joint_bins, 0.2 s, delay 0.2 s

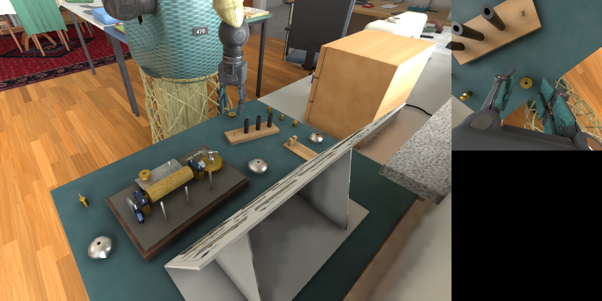R joints 144 -9 30 137 -55 -14 129, 440 -1 48, 0 -1 -100, -71 -70 1, 48. Torso joints 576. Base. Camera 1069 -358 470, -67 35 -65, 47 88 -1

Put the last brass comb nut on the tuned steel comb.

128 128 128 128 130 128 126 110 127 128 128 128
